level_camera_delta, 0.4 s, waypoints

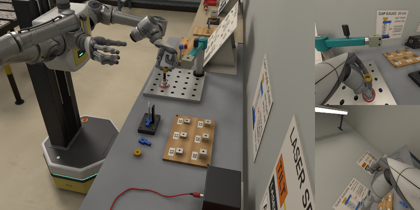R -133 433 918, 99 3 -11, -11 -8 -99, 104, tips 9 -10 133, 25 112 135, 7 113 135, -11 113 131. L 42 661 1163, -8 85 -52, -98 2 19, 12, tips 16 -29 122, 18 -66 124, 7 -49 68, -11 -47 60. Base. Camera 1621, 0 60 80, 100 0 0

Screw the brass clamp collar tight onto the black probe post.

R500500501500500500500 L500506500501500492488t500493499i501506497m500501500r500500500 B500500501
